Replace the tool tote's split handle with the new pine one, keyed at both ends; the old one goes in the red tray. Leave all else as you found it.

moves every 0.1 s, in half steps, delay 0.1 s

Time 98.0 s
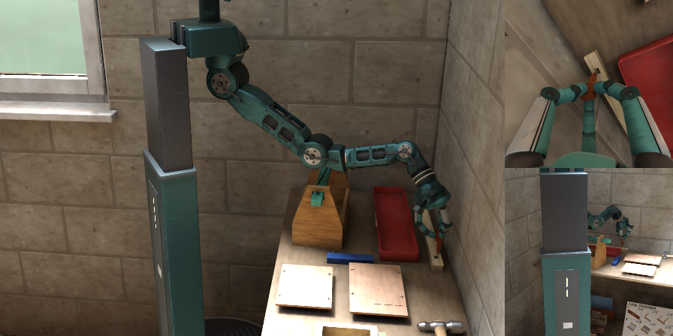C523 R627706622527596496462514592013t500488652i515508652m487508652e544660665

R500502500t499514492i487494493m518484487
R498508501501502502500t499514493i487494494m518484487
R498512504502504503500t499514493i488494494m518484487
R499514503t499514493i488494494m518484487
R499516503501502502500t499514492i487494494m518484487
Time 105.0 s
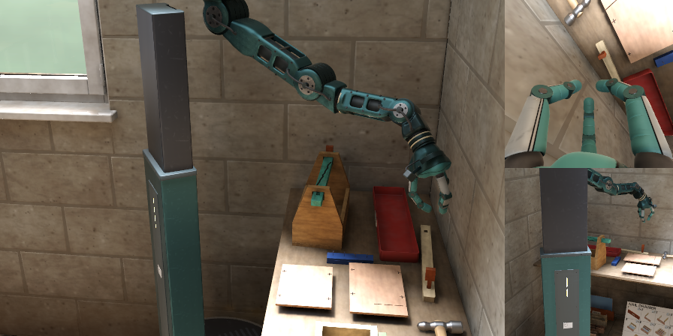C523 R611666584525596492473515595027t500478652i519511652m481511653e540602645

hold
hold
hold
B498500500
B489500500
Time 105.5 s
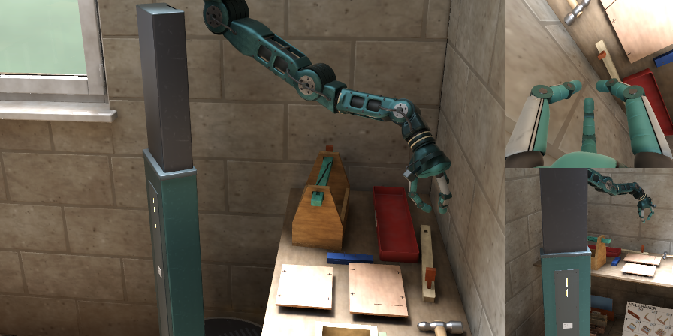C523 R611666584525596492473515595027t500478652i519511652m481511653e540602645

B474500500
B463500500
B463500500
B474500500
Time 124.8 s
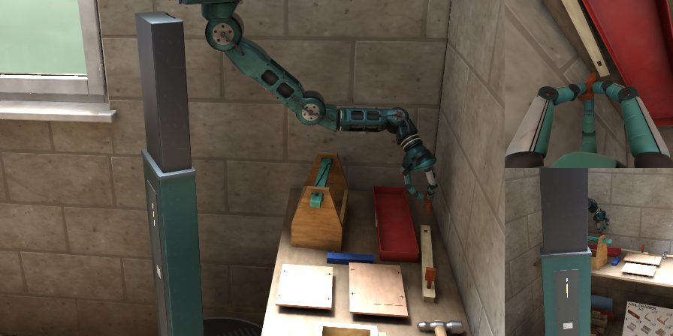C523 R628696661530595492471517594012t500486652i513507652m489507652e541634687

R500540500t499516491i491497496m518482485e500542500
R500538500t499516491i491497496m518482485e500542500
R500530500t499516491i491497496m518482485e498544501
R500516500t499516491i491497496m518482485e497532499
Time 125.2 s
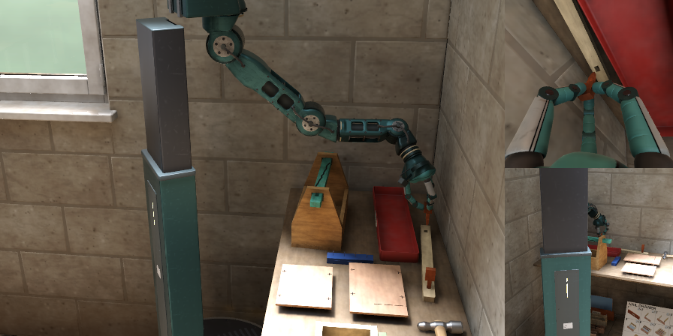C523 R629705661530595492471517594012t500486652i513507652m489507652e541643687

Rt499516491i491497496m518482485
Rt499516491i491497496m518482485
Rt499516491i491497496m518482485
Rt499516491i491497496m518482485
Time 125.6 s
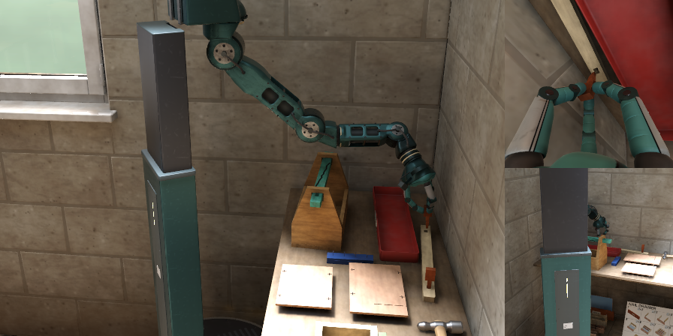C523 R629706661530595492471517594012t500486652i513507652m489507652e541647687

R500502500t499516491i491497496m518482485
R501506502501500502500t499516491i491497496m518482485
R503510501503502505500t499516491i491497496m518482485
R503514501503502505500t499516491i491497496m518482485
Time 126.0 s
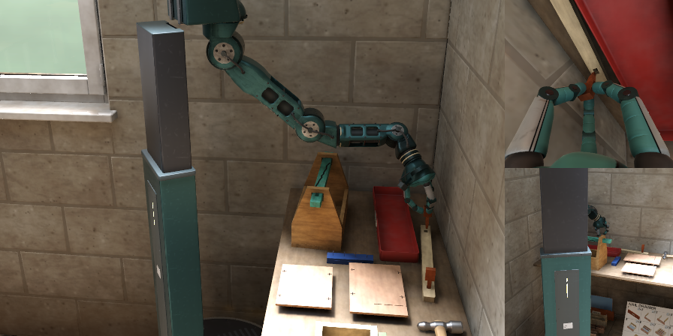C523 R629707661529595492471516594012t500486652i513507652m489507652e541647687

R503516501503500505500t499516491i491497496m518482485
R500516500t499516491i491497496m518482485
R500510500t499516491i491497496m518482485
R498510501t499516491i491497496m518482485
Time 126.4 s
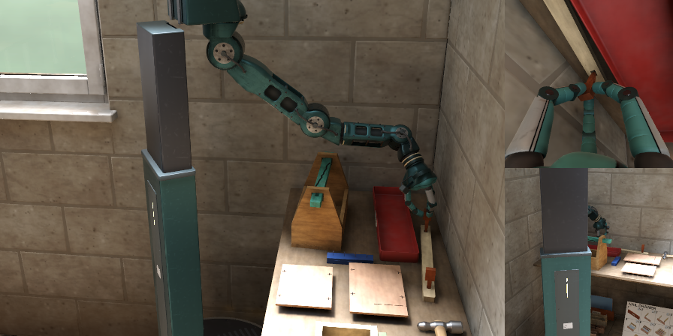C523 R629710662526596494471513595012t500486652i513507652m489507652e544643686

R500506500t499516491i491497496m518482485
Rt499516491i491497496m518482485
Rt499516491i491497496m518482485
Rt499516491i491497496m518482485
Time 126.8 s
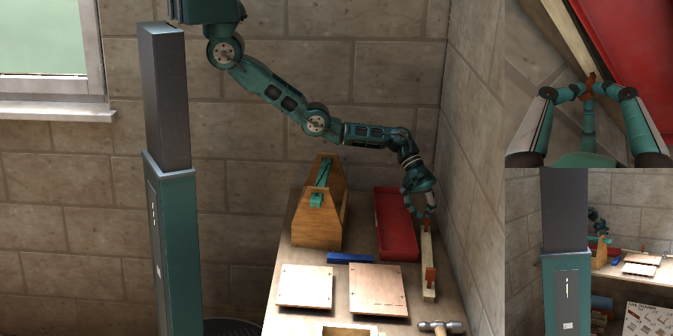C523 R629712662526596494471513595012t500486652i513507652m489507652e545642686

Rt499516491i492497496m518481485
Rt499516491i492497496m518481485
R500504500498500501500t499516491i492497496m518481485
R498510501t499516491i492497496m518481485
R499514503t499516492i492497497m518481485
R501514502t499514493i493498497m516484488
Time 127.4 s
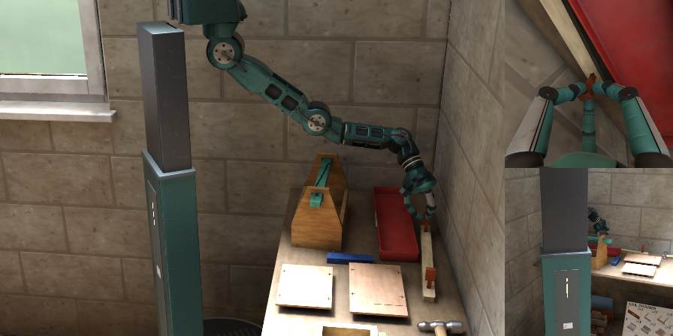C523 R629713662526596494471514595012t500486652i513507652m489507652e545642686

R500508500t499506497i497499499m507493496
Rt500499500i501500500m499500500
Rt500499500
Rt500499500i502501500m499501500
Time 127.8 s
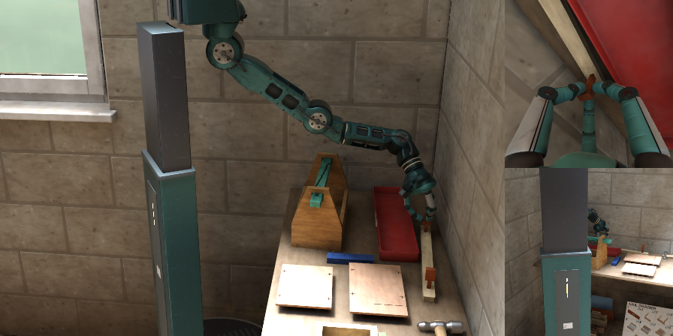C523 R629714662526596493471514595013t500485652i513508652m488507652e546640686

Rt500498500i502501500m499501500
Rt500496500i504503500m496502500
Rt500494500m494503500
Rt500496500i504502500
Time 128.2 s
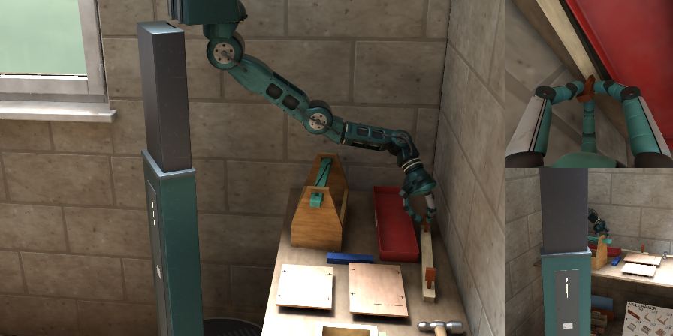C523 R629714662526596494471514595020t500481652i516509652m485509652e546641686

hold
hold
hold
R500496500
R500484500e501482502
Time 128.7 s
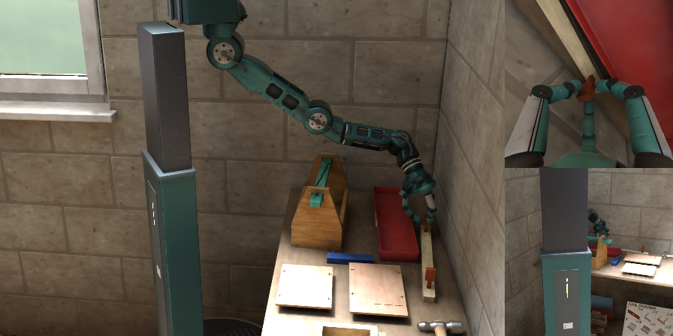C523 R629714662526596494471514595028t500478652i519511652m481511652e546641686

R500468500e503464501
R500456500e501454502
R498458501e501454502
R498468501e501464502
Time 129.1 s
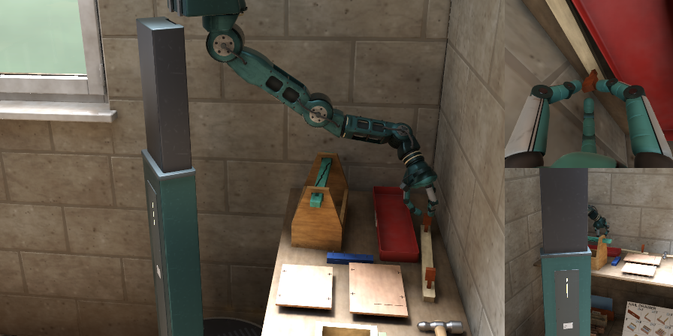C523 R629707662526596494471514595028t500478652i519511652m480511652e546635686

R500484500e501482502
hold
hold
hold
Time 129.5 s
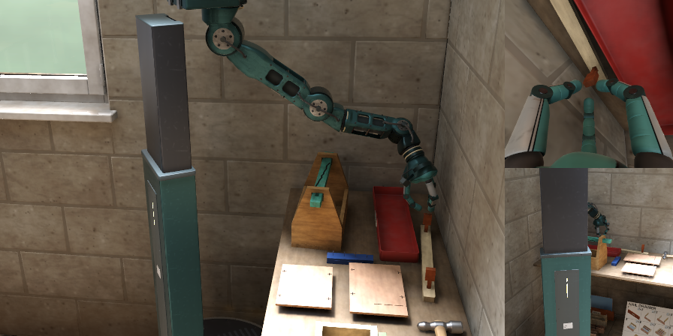C523 R629704662526596494471514595028t500478652i519511652m480511652e546630686

hold
R491496496
R476494491499502498500
R456490485500504496500
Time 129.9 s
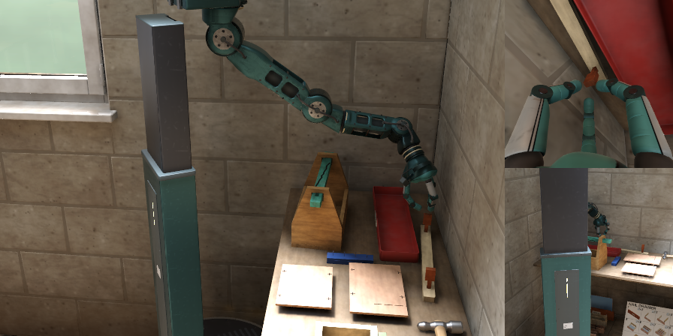C523 R628704661526596494471514595028t500478652i519511652m480511652e545632686

R440482478499504494500
R422472472500508493500
R412466467500512493500t500498500i501501500m499501500
R407462463499514491500t500492500i506504500m494503500
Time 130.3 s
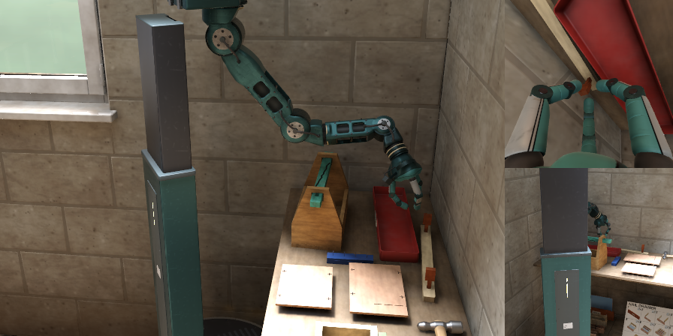C523 R617700657529595492475516596028t500478652i519511652m480511652e530647685

R407460463499516491500t500490500i509505500m492505500
R409458462499520494500
R411456461500520496500
R411456458500520496500
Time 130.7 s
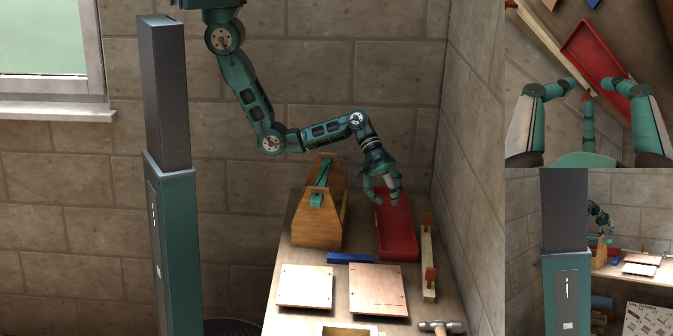C523 R595691648534593488489517598046t500468652i527516652m473515652e513657685

R413456457499522498500
R411456458501522502500
R412456460503522505500
R411458461506520510500
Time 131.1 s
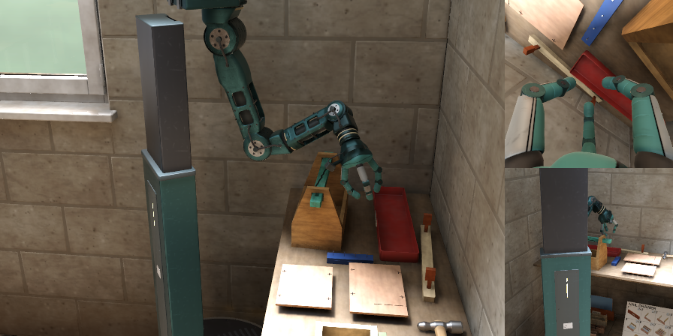C523 R576682640533593483504516599048t500468652i528516652m472516652e502661684

R407462463508520514500
R405474471511518519500
R402486482513516522500
R413498495515512521500
